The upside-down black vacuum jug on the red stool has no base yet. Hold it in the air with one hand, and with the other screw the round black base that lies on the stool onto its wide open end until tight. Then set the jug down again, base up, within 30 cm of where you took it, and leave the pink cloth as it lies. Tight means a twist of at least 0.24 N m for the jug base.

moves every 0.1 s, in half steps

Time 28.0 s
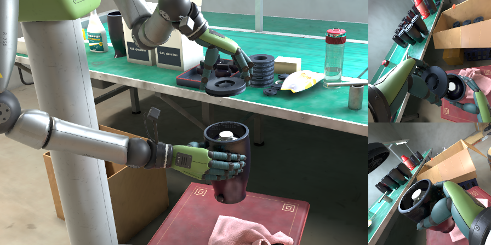C525 R512633502572528564567498426096t515487623i520610622m503610624r487607622l472600604e398578457 L517590507502600500400502491091t515510624i521403625m504403625r488408622l472407608e466574580

L498540488500470502500e508492480
L499546486500466502500t500479504e507490476
L499546486498466502500e507490474
Rt498530502i500473506 L498548488498468502500e507488474
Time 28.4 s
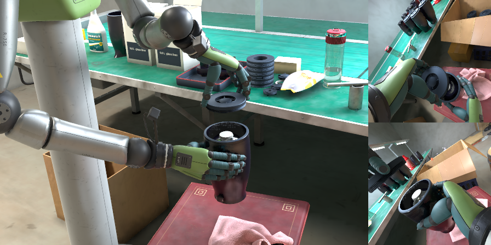C525 R512633502572528564567498426096t515487623i520610622m503610624r487607622l472600604e398578457 L517600504500600500405500468091t515510624i521403625m504403625r488408622l472407608e467572575

L498550488500472502500e510488478
L498556492500482502500e516488489
L501558496500490502500e521490502
L502546500e517492505
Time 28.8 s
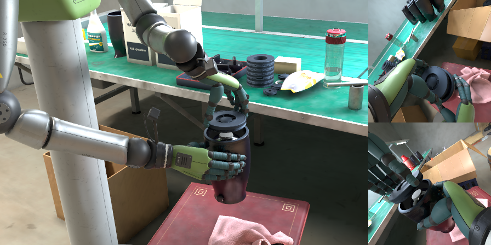C525 R512633502572528564567498426096t515487623i520610622m503610624r487607622l472600604e398578457 L517612502499600501411499454091t515510624i521403625m504403625r488408622l472407608e471570572

L500530500e511496506
L500518500e511496506
L500510500500508500500e519494512
L500506500500546500500t499480504i499513502e551482551
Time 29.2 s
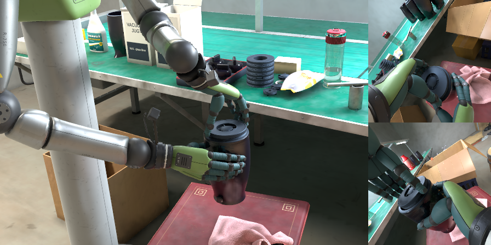C525 R512634501571528564567499426096t514488622i520610622m503610624r487607622l472600604e398578458 L517617502499600501411500455091t515510624i521403625m504404625r488408622l472407608e474568574

L500504500500586502500e569474588
L498504502502606502500e563472599
L496502499502610502500e554468595
L496502499502610502500r501503500e552458585
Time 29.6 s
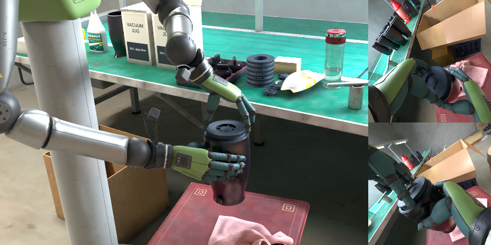C525 R512634501571528564567499426096t513488622i520610622m503610624r487607622l472600604e398578458 L517617502500600503403499524092t515510624i521403626m504404625r487408622l472407608e487562593

L498504500500602502500e549452571
L498502502498564502500
R500496500
hold
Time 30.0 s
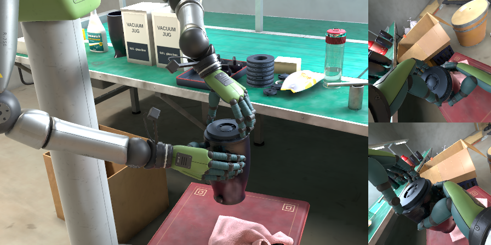C525 R512634502572528564567499426096t514488622i520610622m503610624r486607622l472600604e398578458 L517617502501600503425499567092t515510624i521403626m504404625r488409621l472407608e494555602

hold
L496504499502548502500
L494504499504592501500
L496504501502592502500e559420508
